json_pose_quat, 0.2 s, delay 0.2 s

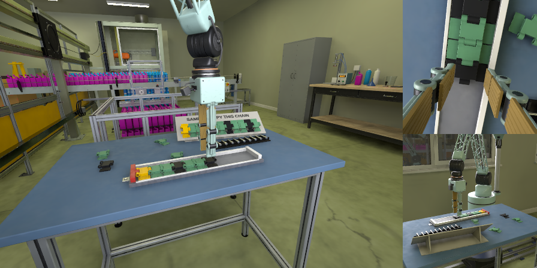R 440 -513 71, 0 -1 -100, 100 2 0, 52. Camera -152 -304 324, 91 -29 -31, -31 -95 -3
{"arm": {"position": [0.440, -0.513, 0.071], "rotation": [0.003, 0.701, 0.713, -0.001], "gripper": 0.052}}

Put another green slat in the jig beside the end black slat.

{"arm": {"position": [0.531, -0.473, 0.076], "rotation": [-0.002, 0.642, 0.767, 0.002]}}
